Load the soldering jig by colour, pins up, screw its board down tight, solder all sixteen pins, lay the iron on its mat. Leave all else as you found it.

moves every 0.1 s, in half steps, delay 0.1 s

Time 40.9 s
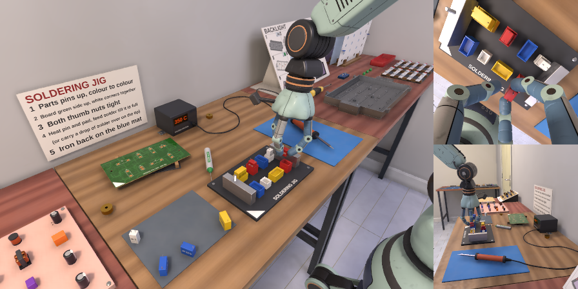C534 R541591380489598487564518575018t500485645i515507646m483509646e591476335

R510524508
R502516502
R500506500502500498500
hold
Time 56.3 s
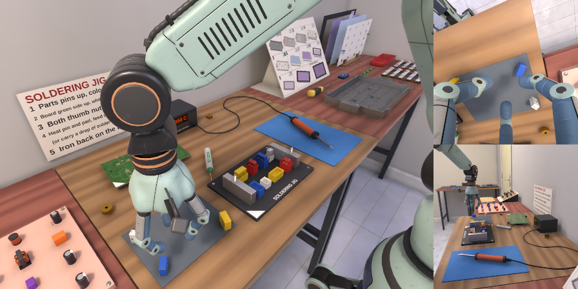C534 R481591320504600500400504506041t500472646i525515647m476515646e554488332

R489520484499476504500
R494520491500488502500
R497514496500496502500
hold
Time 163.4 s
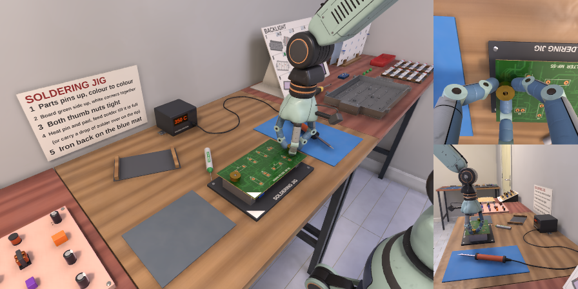C534 R550597391500600500402500482021t500481647i516508646m485509647e588477339

R500500500500610498500
R500500500500610500500
R502500500500610500500
R502500500500612500500
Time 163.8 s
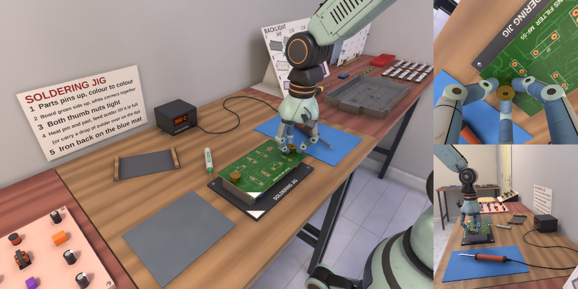C534 R550597391501600500420501560021t500481647i516508646m485509647e588477339

R500500500500612500500
R500500500500610500500
R500500500500610500500
R500500500500610500500
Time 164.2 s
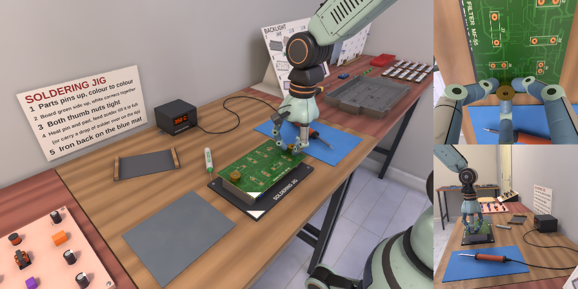C534 R551597391501600500490501600021t500481647i516508646m485509647e588477339

R500498498500610500500
R500498498500610500500
R500500500500610500500
R500500500500610500500i492498497
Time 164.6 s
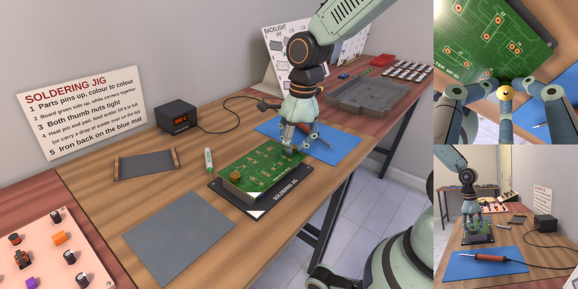C534 R551597391500600499566500575021t500481647i516508646m485510647e588477339

R500498500500610498500
R500498500500610498500
R500500500502610500500
R500500500502610500500
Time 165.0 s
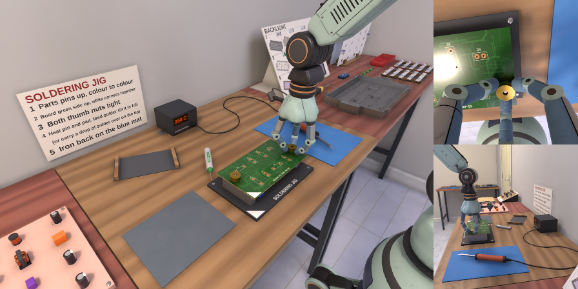C534 R551597391501600499600499503021t500481647i516509646m485509647e588477339

R500498500500610500500
R500498500500586500500
R500500500500542500500
hold
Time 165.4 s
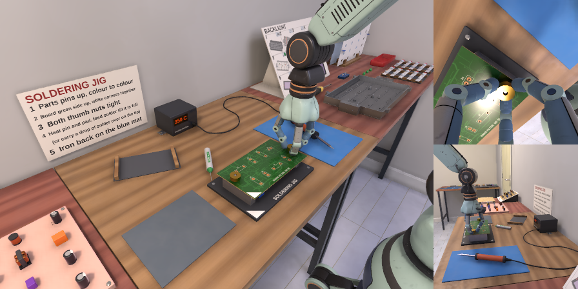C534 R551597391500600500574500433021t500481647i516509646m485509647e588477339

Ri494499498m506494497
Rt500504498i495499498m505495497
Rt500502499i497500499m502498499
Rt500501500i500499500m501500500
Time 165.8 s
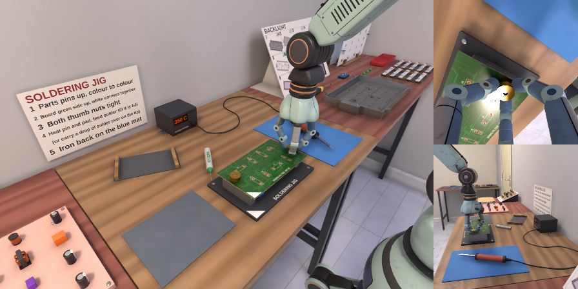C534 R551597391500600500571500430021t500481647i516509646m484509647e588477339

Rt500498500i502501500m498501500
Rt500496500i504502500m497502500
Rt500495500i504503500m496502500
Rt500497500m496502500
hold
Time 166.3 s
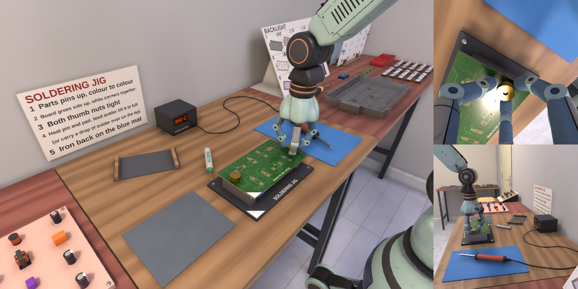C534 R551597391500600500571500430030t500476647i520511647m481511647e588477339

hold
hold
hold
R500500500500474500500
R500500500500430500500
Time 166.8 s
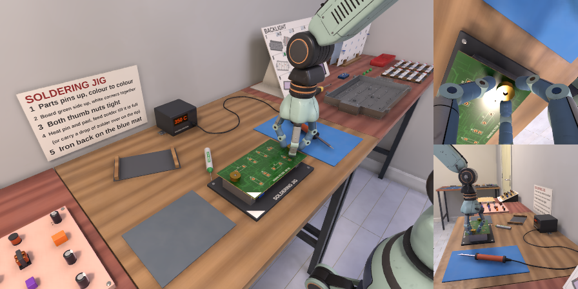C534 R551597391500600500573500431033t500475647i521512647m479512647e588477339

R500500500500400500500
R500500500500392500500
R500500500500392500500
R500500500500390500500
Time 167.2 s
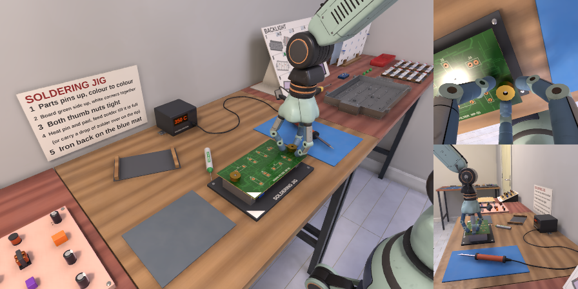C534 R551597391501600500600499497033t500475647i521512647m479512647e588477339

R500500500500390500500
R500500500500388500500
R500500500500390500500
R500500500498390500500
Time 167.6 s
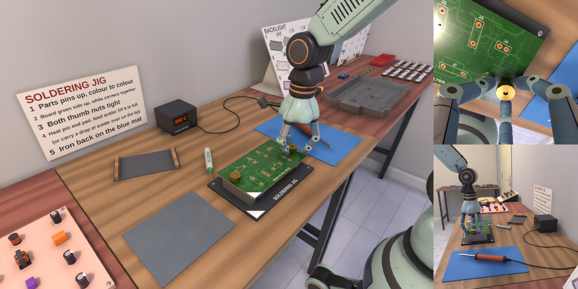C534 R551597391501600500570499571033t500475647i521512647m479512647e588477339

R500500500498388500500
R500500500500390500500
R500498500500390500500
R500500500500390500500
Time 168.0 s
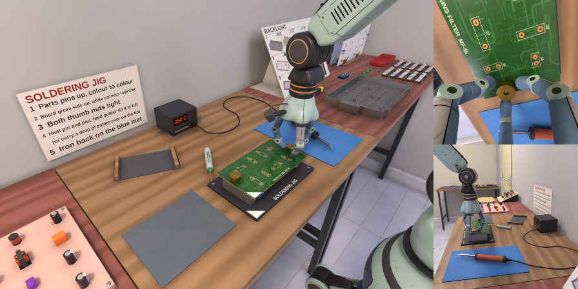C534 R551597391501600500494500600033t500475647i521512647m479512647e588477339

R500500500500390500500
R500500500498390500500
R500500500498390500500
R500500500500390500500
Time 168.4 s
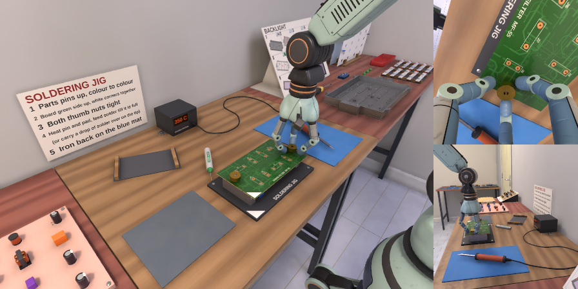C534 R551597391501600499423501564033t500476647i521512647m479512647e588477339

R500500500500390500500
R500500500500388500500
R500500500500388500500
R500500500500390500500
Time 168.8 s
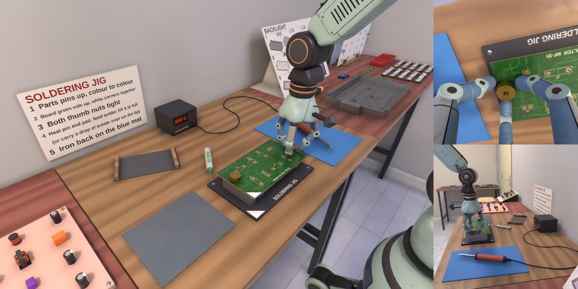C534 R551597391501600500401501486033t500476647i521512647m479512647e588477339

R500500500500390500500
R500500500500390500500
R500500500500390500500
R500500500500390500500
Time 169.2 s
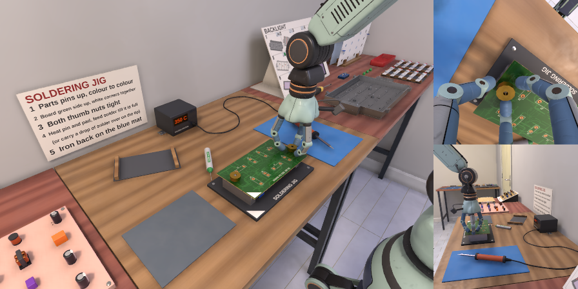C534 R551597391501600500443500418033t500476647i521512647m479512647e588477339

R500500500500388500500
R500500500500390500500
R500500500500416500500
R500500500500458500500
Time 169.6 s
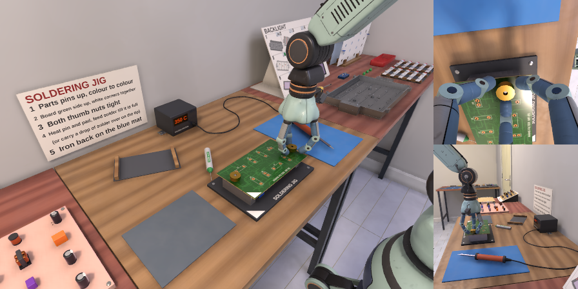C534 R551597391501600500521500402033t500476647i521512647m479512647e588477339

hold
hold
Rt500506500i495497500m505497500
hold
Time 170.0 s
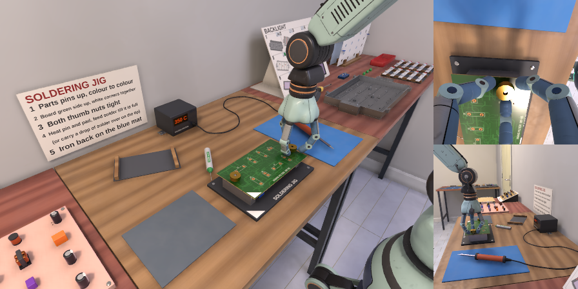C534 R551597391501600500531500405033t500476647i521512647m479512647e588477339

R500502500t500506500i495497500m505497500
Rt500504499i495497498m505497498
Rt500506497i493496496m508495496
R500500500t500505498i494497497
Rt500504498i495497498m506497497
Rt500505498i494497498m507496497
R500500500500508500500i494496497
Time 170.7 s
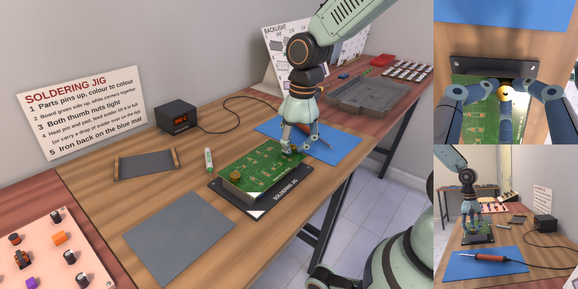C534 R551597391501600500531500405021t500482647i516509646m484510647e588477339

R500500500500546500500i493496496m507495496
R500500500500588500500t500506497
R500500500500606500500m508494496
R500498500500610500500
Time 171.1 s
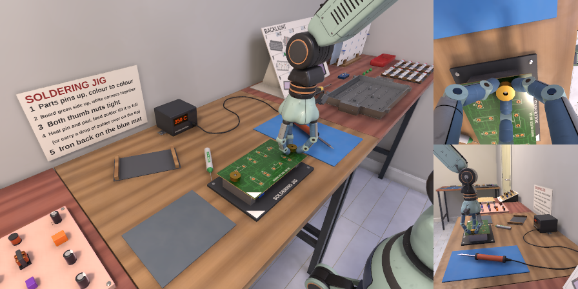C534 R551597391501600500497500400021t500482646i516509646m484510646e588477339

R500498500500610500500
R500498500500610500500
R502498500500612500500
R502498500500610500500
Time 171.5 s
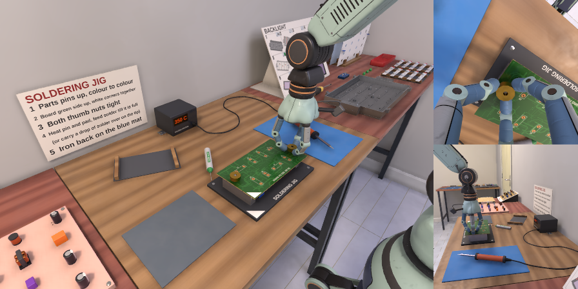C534 R550597391501600500432500427021t500482646i516509646m484510646e588477339

R500498500500612500500
R500498500500610500500
R500498500500610500500
R500498500500612500500
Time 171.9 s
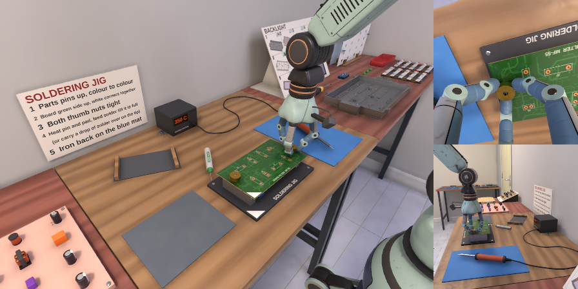C534 R551597391500600500401500511021t500482646i516509646m484510647e588477339

R500498500500612500500
R502498500500610500500
R500498500500610500500
R500498500500612500500
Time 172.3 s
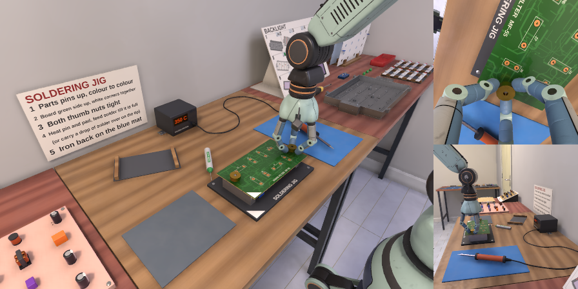C534 R551597391500600500441500580021t500482646i516509646m484510647e588477339

R500498500500612500500
R500498500500610500500
R500498500500610500500i492497497m506493497
R500498500500610500500
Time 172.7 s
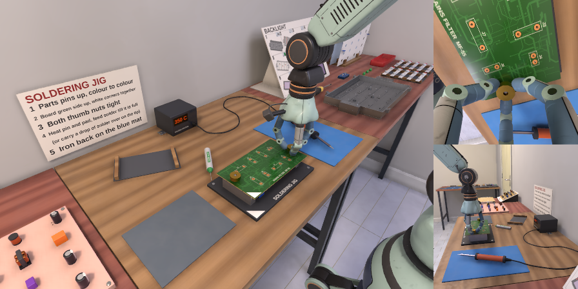C534 R551597391501600500510500600021t500482646i516509646m484510646e588477339

R500498500500610500500
R500498500500610500500
R500498500500610500500m508494496
R500498498500612500500
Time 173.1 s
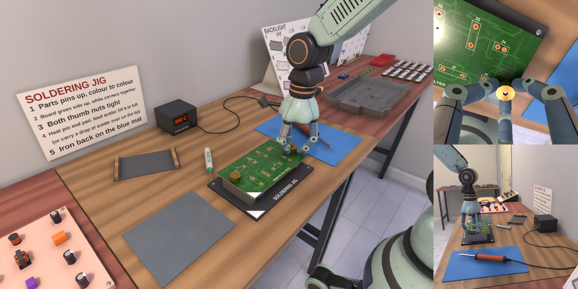C534 R551597391500600499579500561021t500482646i515509646m484509647e588477339

R500498500502610500500
R500498500502610498500
R500498500500610500500
R500498500500604500500
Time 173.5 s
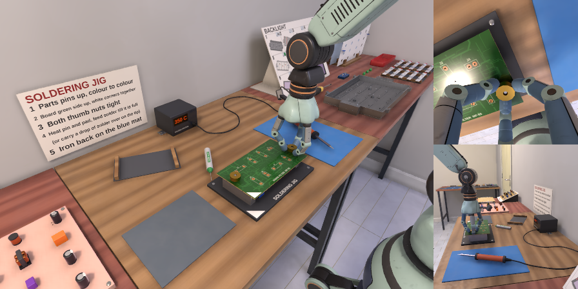C534 R551597391501600500596499472021t500482646i515509646m484509647e588477339

R500498500500566500500
hold
hold
R500498500500500500500
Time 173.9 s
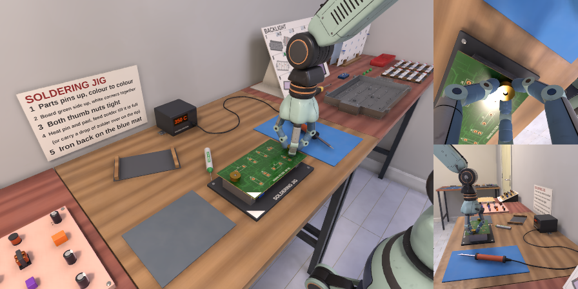C534 R551597391500600500571499430021t500482646i515509646m484509647e588477339

Rt500505499i495497498m506496497
Rt500502499i498499499m502499499
Rt500499500i501501500m499501500
Rt500497500i503502500m497501500
Rt500495500i504502500m496502500
hold
Rt500498500i503502500m497502500
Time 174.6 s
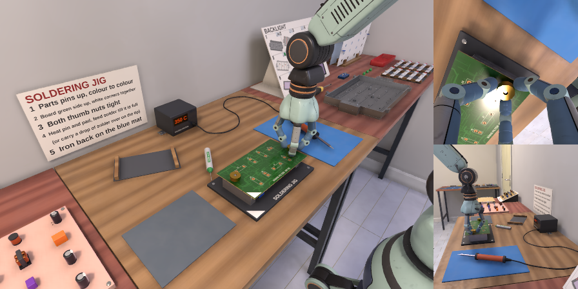C534 R551597391500600500571500430029t500477647i519511647m481511647e588477339

Rt500499500
hold
hold
R500500500500492500500
R500500500500454500500
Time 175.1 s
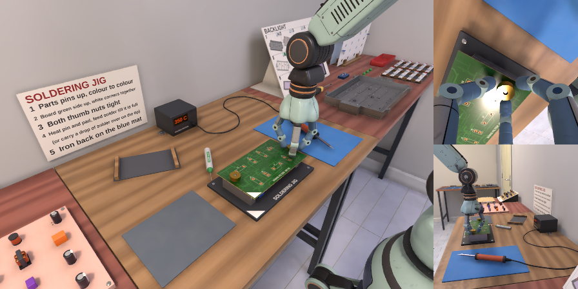C534 R551597391500600500572500430033t500476647i521512647m478512647e588477339

R500500500500414500500m501500500
R500500500500394500500
R500500500500392500500
R500500500500392500500
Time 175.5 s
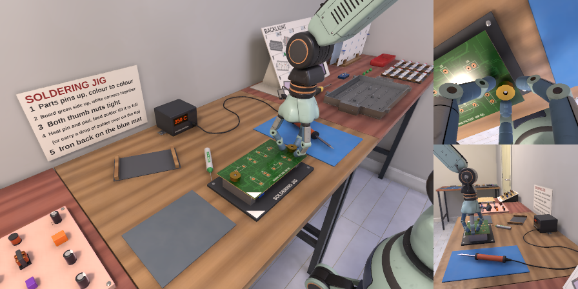C534 R551597391501600500599499486033t500476647i521512647m479512647e588477339

R500500500500390500500
R500500500500390500500
R500500500498390500500
R500500500498390500500
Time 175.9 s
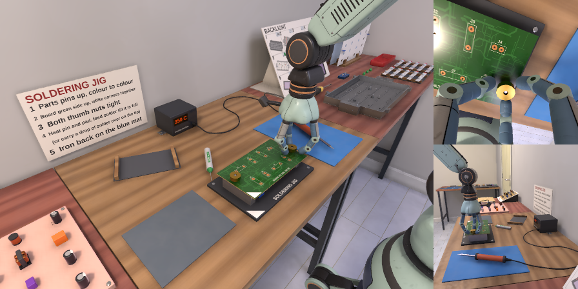C534 R551597391501600500577499563033t500476647i521512647m479512647e588477339

R500500500500392502500
R500500500500392502500
R500500500500390500500
R500500500500390500500
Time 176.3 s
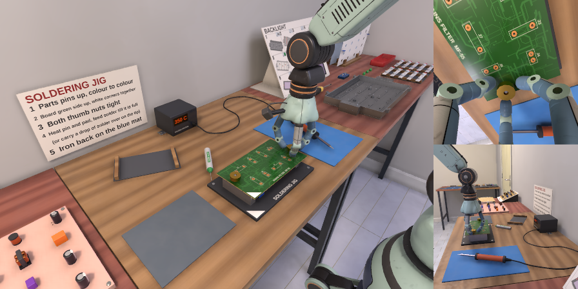C534 R551597391500600500517500599033t500476647i521512647m479512647e588477339

R500500500500390500500
R500500500500390500500
R500500500500392500500
R500500500500392500500
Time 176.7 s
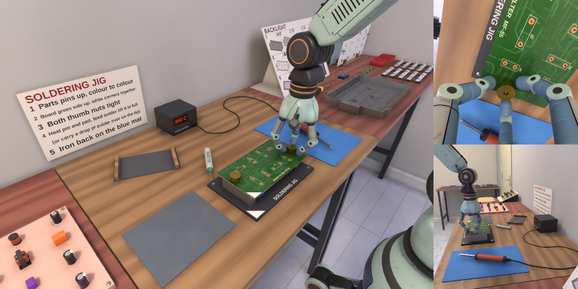C534 R551597391500600500431500573033t500476647i521512647m479512647e588477339

R500500500500390500500
R500500500500390500500
R500500500500390500500
R500500500500390500500
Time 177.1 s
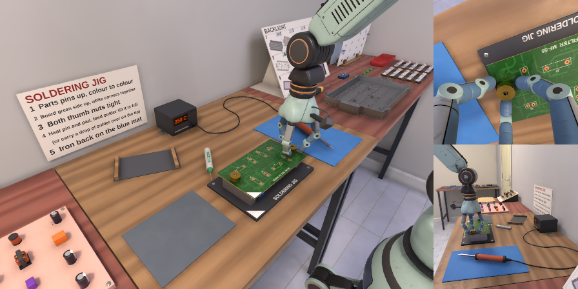C534 R551597391500600500400500499033t500476647i521512647m479512647e588477339

R500500500500390500500
R500500500500390500500
R500500500500390500500
R500500500500390500500
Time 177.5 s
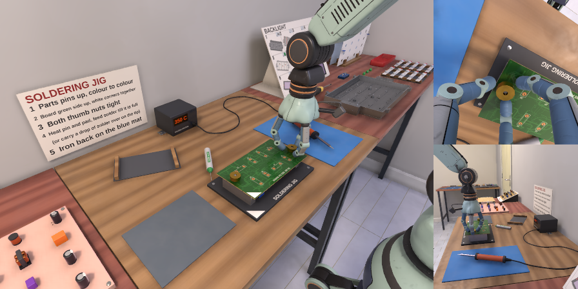C534 R551597391500600500432500426033t500476647i521512647m479512647e588477339

R500500500500390500500
R500500500500390500500
R500500500500398500500
R500500500500434500500
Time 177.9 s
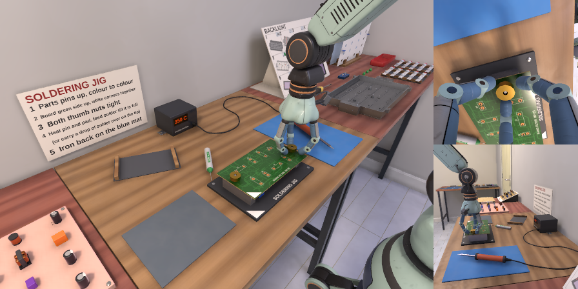C534 R551597391501600499498500400033t500476647i521512647m479512647e588477339

hold
hold
hold
Rt500505500i496497500m505497500
R500502500
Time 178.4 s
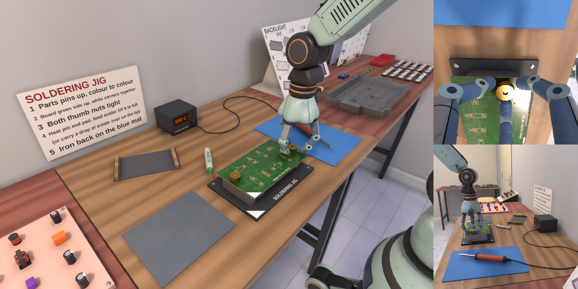C534 R551597391501600500526499404033t500476647i521512647m479512647e588477339

Rt500505500i496497500m505497500
Rt500502499i498499499m503498498
Rt500505498i494497497m506496497
Rt500507497i492495496m509495495
Rm508495496
Ri493496497
R500498500500524500500t500503499i496498499m505497498
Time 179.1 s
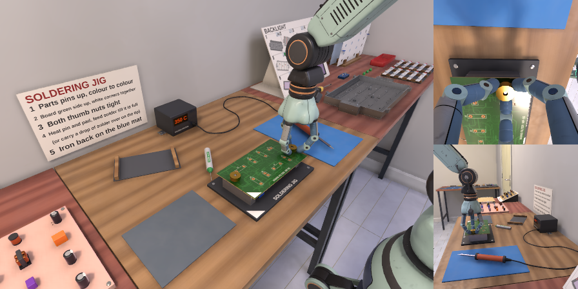C534 R551597391501600500526499403021t500482646i516509646m485509646e588477339

R500498500500568500500
R500500500500598500500
R500500500500608500500t500504498i495498497m505495497
R500500500500610500500t500505498i494497497
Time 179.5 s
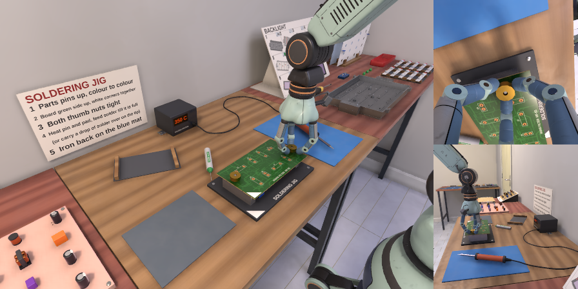C534 R551597391501600499483500401021t500481646i517509646m485510646e588477339

R500500500500610500500t500506498i493497497m506494497
R500498500500610500500m507494497
R502498500500610500500
R502500500500610500500t500506497
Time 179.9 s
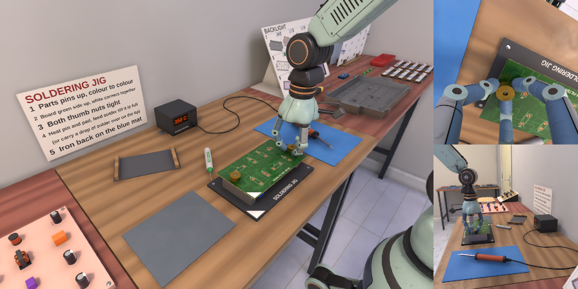C534 R550597391500600500417500445021t500482646i516509646m485510646e588477339

R500500500500610498500m507494496
R500498500500610498500
R500498500500610500500
R502500500500610500500
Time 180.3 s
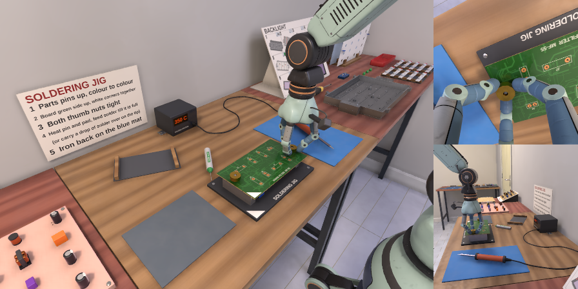C534 R551597391501600500403501524021t500482646i516509646m485510647e588477339

R502498500500610500500
R500498500500608500500
R500498500500610500500
R500498500500612500500
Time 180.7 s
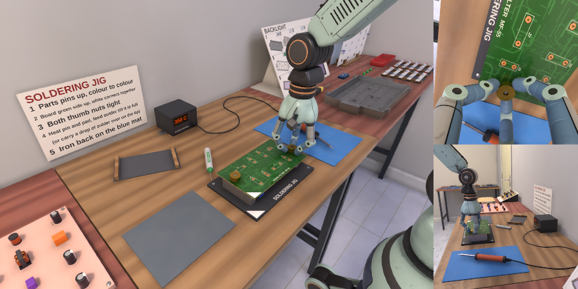C534 R551597391500600500451501587021t500482646i517509646m485510646e588477339

R500498500500610500500
R500498500500610500500
R500498500500610500500
R500498500500610500500
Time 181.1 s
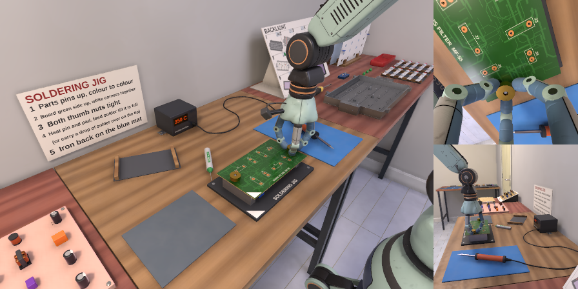C534 R551597391500600500531500595021t500482646i517509646m485510646e588477339

R500498500500610500500
R500498500500608500500
R500498500500608500500
R500498500500610498500
